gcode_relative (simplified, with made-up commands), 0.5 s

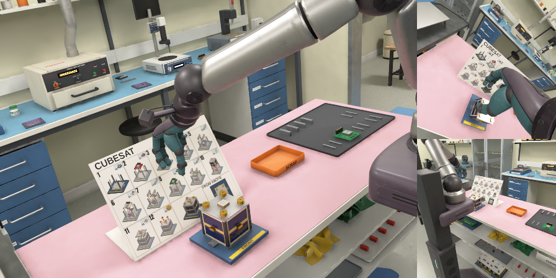R 474 424 1172, 0 0 -100, 100 0 0, 48, tips 15 15 124, 24 76 125, 6 80 125, -10 40 66, -22 39 60. Base. Camera -223 833 1585, 73 -55 -41, -64 -75 -14

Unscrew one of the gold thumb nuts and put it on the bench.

G91 G1 X4.4 Y-48.3 Z-36.0 A0.0 B0.0 C0.0 S30.9
M100 (thumb) -0.1 1.8 0.1
M100 (index) 0.0 -2.9 0.0
M100 (middle) 0.0 -6.6 0.1
